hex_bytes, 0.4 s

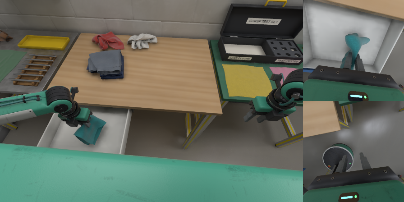R 398 507 244, 0 100 1, 100 0 -9, 40. L -302 611 266, 4 100 0, 100 -4 -9, 12. Base. Head 5 57. Camera 1438, 0 84 54, 100 0 0

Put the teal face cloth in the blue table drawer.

7FF7FC7FE800800800A217F75F09316F07FD803F05800800800800800
